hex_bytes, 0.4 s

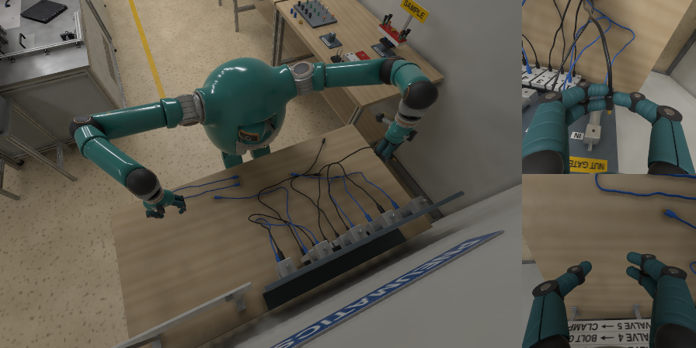R -304 798 270, 0 100 -1, 92 0 40, 50, tips 0 -34 146, 12 33 147, -12 33 147. L 433 658 426, 9 99 -13, 81 1 58, 5, tips 0 13 130, 12 -8 130, -12 -11 131. Base. Camera 974, 2 88 47, 100 -2 0

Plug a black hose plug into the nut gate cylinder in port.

80080080080080080099B8008008008008008008008008004597339CC85E7F5A99FFF800800800800800800800800800800800800
